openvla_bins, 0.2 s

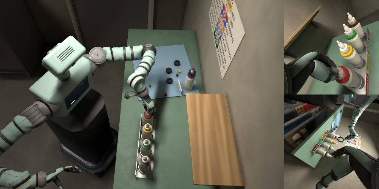R -310 387 1013, 76 60 24, 44 -75 50, 81, tips 13 -10 103, 18 89 104, 3 90 105. L 36 91 1278, 0 55 83, -77 -54 35, 13, tips 13 -26 105, 20 -52 105, 5 -52 105. Base. Camera 1306, 0 -55 -83

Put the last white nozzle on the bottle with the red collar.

128 128 128 128 128 128 255 128 128 128 128 128 128 128 128 128 128 129 128 128 128 128 1 127 136 131 129 124 130 128 125 130 128 128 128
